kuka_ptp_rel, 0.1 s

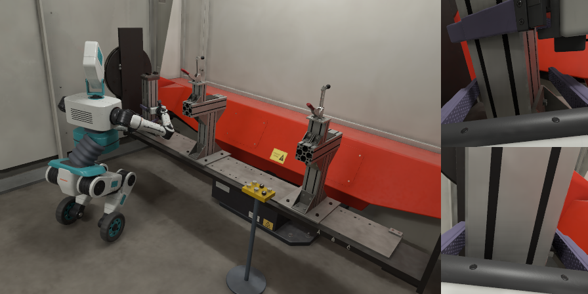R joints 57 33 -57 81 -45 25 -73, 651 -2 221, 47 88 0, 88 -47 0, 128. L joints 45 3 -78 88 -45 -80 -95, 609 -39 130, 100 5 2, 5 -100 0, 128. Torso joints 40. Base. Camera -1532 -1507 1043, 85 33 -41, 39 -92 7

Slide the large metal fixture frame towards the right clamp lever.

R: PTP_REL {A1 0.13, A2 -0.88, A3 0.71, A4 -1.65, A5 0.68, A6 3.09, A7 -1.13}
L: PTP_REL {A1 1.09, A2 4.59, A3 -0.35, A4 2.44, A5 1.62, A6 7.12, A7 1.40}
SET_base({forward -0.1, left -0.1, turn_left 0.04})
